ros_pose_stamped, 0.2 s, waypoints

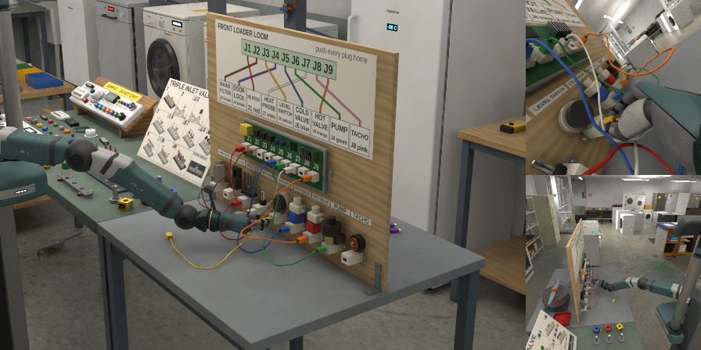R 612 684 79, 7 99 -12, 100 -7 -3, 4, tips 13 33 124, 16 59 125, 7 45 63. Base. Camera 2431 -574 995, -78 53 -33, 57 82 -1
pose: {position: {x: 0.6120, y: 0.6844, z: 0.0788}, orientation: {x: -0.554, y: -0.504, z: -0.477, w: 0.459}}
gripper: {position: 0.0037}
thumb: {thumb_x: 0.0135, thumb_y: 0.0334, thumb_z: 0.1239}
index: {index_x: 0.0162, index_y: 0.0590, index_z: 0.1252}
middle: {middle_x: 0.0068, middle_y: 0.0453, middle_z: 0.0628}
base: {forward: 0.0000, left: 0.0000, turn_left: 0.000}

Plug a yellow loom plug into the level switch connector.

pose: {position: {x: 0.6119, y: 0.6852, z: 0.0766}, orientation: {x: -0.554, y: -0.505, z: -0.477, w: 0.459}}
gripper: {position: 0.0000}
thumb: {thumb_x: 0.0180, thumb_y: 0.0604, thumb_z: 0.1134}
index: {index_x: 0.0207, index_y: 0.0325, index_z: 0.1137}
middle: {middle_x: 0.0068, middle_y: 0.0453, middle_z: 0.0630}
base: {forward: 0.0001, left: 0.0000, turn_left: 0.001}
